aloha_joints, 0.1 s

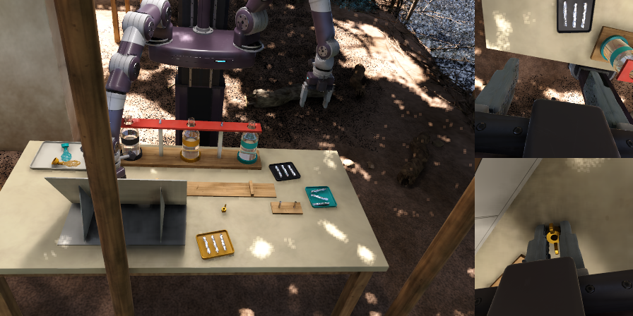R joints 17 91 24 33 0 31 21, 497 -323 12, 0 0 -100, -62 -78 0, 17. L joints 43 23 23 106 0 28 -43, 324 433 338, 0 0 -100, 1 -100 0, 82. Torso joints 873. Base. Camera 1591 -37 1071, -77 12 -62, 8 99 10
[0.751, 0.406, 0.406, 1.843, 0.004, 0.488, -0.742, 0.88, 0.299, 1.596, 0.427, 0.581, 0.003, 0.533, 0.371, 0.18, 0.873, 0.000, 0.000, 0.000]

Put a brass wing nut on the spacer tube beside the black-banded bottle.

[0.752, 0.406, 0.407, 1.843, 0.004, 0.488, -0.744, 0.88, 0.297, 1.471, 0.500, 0.667, 0.014, 0.502, 0.360, 0.00, 0.873, 0.000, 0.000, 0.000]
